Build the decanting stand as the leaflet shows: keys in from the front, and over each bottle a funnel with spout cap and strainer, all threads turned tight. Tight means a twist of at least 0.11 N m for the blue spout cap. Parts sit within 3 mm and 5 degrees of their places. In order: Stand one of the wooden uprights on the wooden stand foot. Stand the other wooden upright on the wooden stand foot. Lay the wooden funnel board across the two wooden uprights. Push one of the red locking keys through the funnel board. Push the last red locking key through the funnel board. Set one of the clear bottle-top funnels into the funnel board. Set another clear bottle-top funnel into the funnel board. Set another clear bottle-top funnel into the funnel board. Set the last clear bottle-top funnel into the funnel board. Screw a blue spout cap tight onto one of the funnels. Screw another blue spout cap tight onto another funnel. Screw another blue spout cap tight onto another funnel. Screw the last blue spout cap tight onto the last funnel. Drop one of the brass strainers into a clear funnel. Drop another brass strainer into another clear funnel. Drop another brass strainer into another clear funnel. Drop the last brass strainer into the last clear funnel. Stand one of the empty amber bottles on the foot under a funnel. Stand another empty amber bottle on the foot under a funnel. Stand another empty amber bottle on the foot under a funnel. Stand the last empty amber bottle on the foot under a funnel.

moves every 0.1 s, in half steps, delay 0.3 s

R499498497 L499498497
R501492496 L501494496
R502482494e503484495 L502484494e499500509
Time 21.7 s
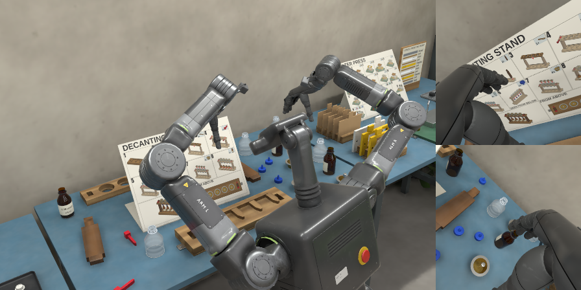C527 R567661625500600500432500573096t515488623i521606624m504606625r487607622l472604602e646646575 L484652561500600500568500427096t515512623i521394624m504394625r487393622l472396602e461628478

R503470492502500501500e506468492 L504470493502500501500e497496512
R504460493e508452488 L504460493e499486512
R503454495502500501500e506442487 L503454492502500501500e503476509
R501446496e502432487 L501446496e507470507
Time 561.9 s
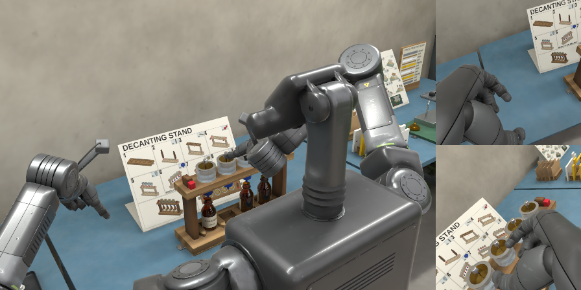C527 R505641519433550554562498578022t516521624i515573625m507543574r490540566l478539560e581579499 L428639454536590523555500416026t515482624i515425626m506457574r490459566l478461559e408630353

R503500502 B513484509
B520476513
B527467517
B532461520
B537455524
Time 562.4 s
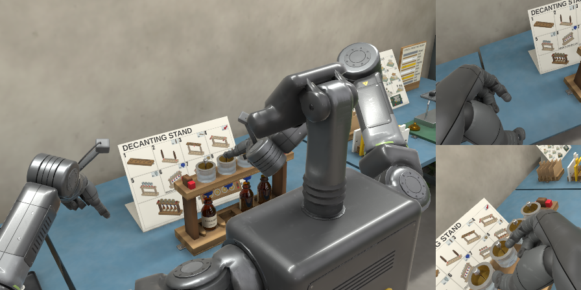C527 R504641521432550554561498579022t516521624i515573625m507543574r490540566l478539560e581579503 L428639455535590524556500417026t515482624i515425626m506457574r490459566l478461559e410630355

B540452526
B543448529
B545447530
B545447529
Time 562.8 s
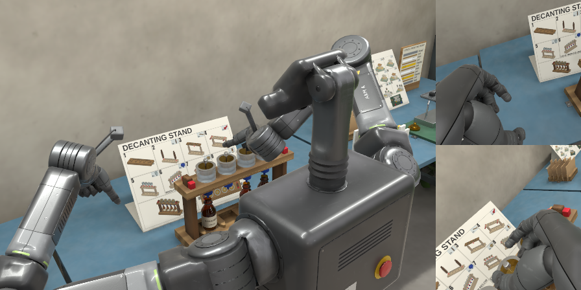C527 R504641540429550550557498582022t516521624i515573625m507543574r490540566l478539560e581580525 L431639469534591526560500420026t515482624i515425626m506457574r490459566l478461559e418630367

B544448528
B542450527
B539453526
B535458523
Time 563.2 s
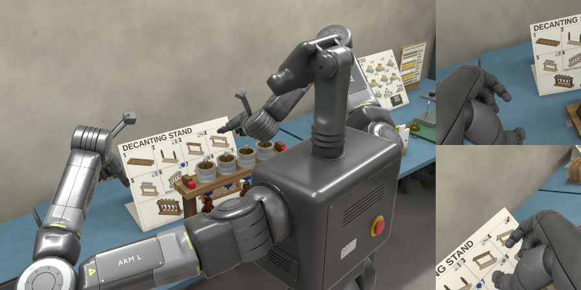C527 R499641564425550544549498587022t516521624i515573625m507543574r490540566l478539560e577579555 L433639488531590529567500426026t515482624i515425626m506457574r490459566l478461559e429630384

B529465519
B523472515
B517480511
B509489506
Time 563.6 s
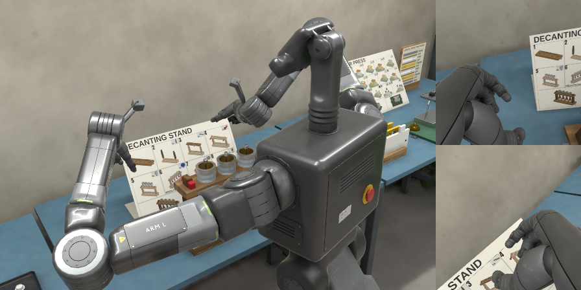C527 R493642586422550538543498590022t516521624i515573625m507543574r490540566l478539560e572579582 L433639505529591531572500431026t515482624i515425626m506457574r490459566l478461559e437630401

hold
hold
hold
hold
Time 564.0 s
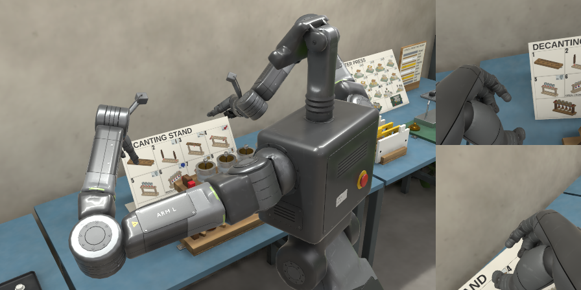C527 R490642596421550535540498592022t516521624i515573625m507543574r490540566l478539560e568579595 L433639513528591532575500433026t515482624i515425626m506457574r490459566l478461559e440630408

hold
hold
hold
hold
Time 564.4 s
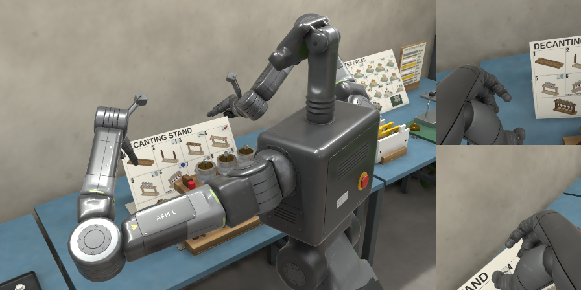C527 R490641594421550535540498592022t516521624i515573625m507543574r490540566l478539560e568579595 L433639511528590532575500434026t515482624i515425626m506457574r490459566l478461559e440630409

hold
R500498524500492500500t500498500i500502500
R500498554500482500500e573528531
R499498584499472501500e613562546
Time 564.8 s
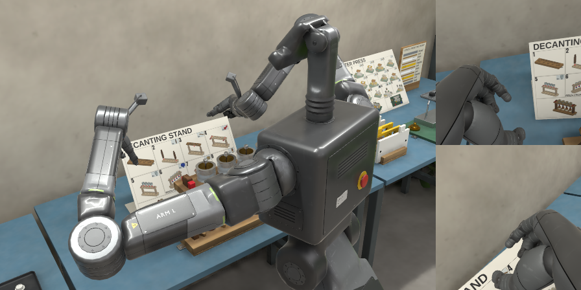C527 R490641595421550535540498592022t516521624i515573625m507543574r490540566l478539560e569579595 L433639512528590532575500433026t515482624i515425626m506457574r490459566l478461559e440630409

R500500599499468501500e632592549
R498498612499464501500e633600535
R496496613500462500500e612592518
R495496614500460500500e586576506
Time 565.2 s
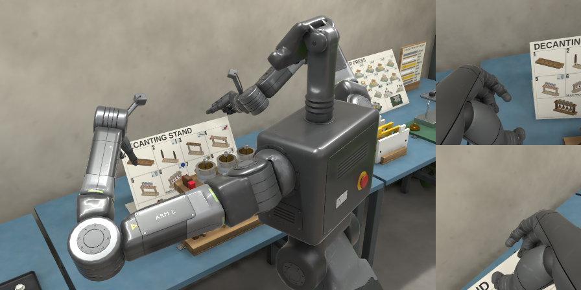C527 R489641604418550526529499596025t515519624i515575625m507543574r490540566l478539560e581585600 L432639512528590532575500433026t515482624i515425626m506457574r490459566l478461559e440630409

R495500614500460500500e555558502
R495510612500462500500e525538501
R494524604500464503500e494522505
R495550582500470503500e475516508
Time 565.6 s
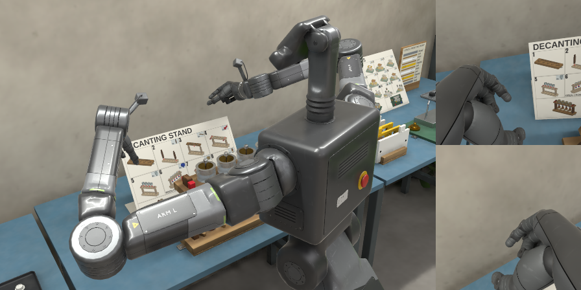C527 R487642626414551503503500600025t515519624i515575625m507543574r490540566l478539560e604603605 L433639512528590532575500433026t515482624i515425626m506457574r490459566l478461559e440630409

R497576556500478503500e468520509
R498598528501486501500e472546511 Le500500500
R500606508501492501500e484574509 Le500498500
R501606501500496500500e491590505
